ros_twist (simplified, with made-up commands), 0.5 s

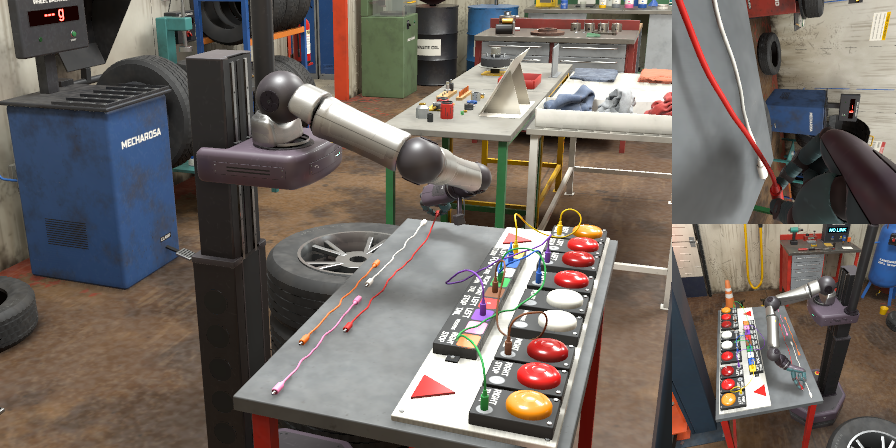R 305 431 53, -10 73 -67, -99 -9 5, 1, tips 12 35 124, 17 57 126, 7 45 63, -10 42 56, -22 41 51. Base. Camera 877 -1640 764, -37 87 -33, 92 38 -2

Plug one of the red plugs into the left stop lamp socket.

twist: {linear: {x: 0.075, y: -0.036, z: 0.059}, angular: {x: -0.18, y: -0.48, z: 0.48}}
gripper: {position: 0.000}
thumb: {thumb_x: 0.000, thumb_y: 0.000, thumb_z: 0.000}
index: {index_x: 0.000, index_y: 0.000, index_z: 0.000}
middle: {middle_x: 0.000, middle_y: 0.000, middle_z: 0.000}
ring: {ring_x: 0.000, ring_y: 0.000, ring_z: 0.000}
little: {little_x: 0.000, little_y: 0.000, little_z: 0.000}
cmd_vel: {linear: {x: 0.000, y: 0.000}, angular: {z: 0.000}}
